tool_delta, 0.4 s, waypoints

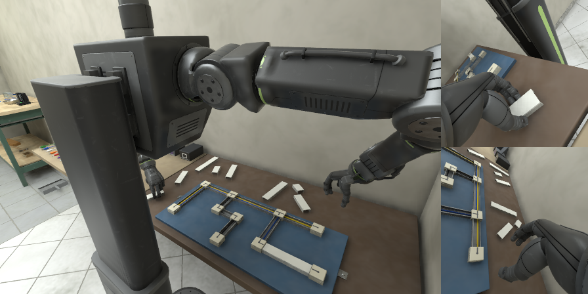R 327 440 555, 0 100 0, -23 0 97, 50, tips 13 8 104, 20 71 105, 5 71 106, -8 34 56, -18 33 50. L -315 576 799, 0 100 0, -58 0 81, 27, tips 12 -15 105, 20 -54 106, 5 -56 105, -8 -34 55, -18 -33 50. Base. Camera 580, -2 42 91, 100 5 0

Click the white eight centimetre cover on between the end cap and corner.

R500500500500500500501t500500500i500500500m500501500r500501499l500500500 L500500486501500499482t503473492i498509497m500512496r500500497l501500498 B500500500
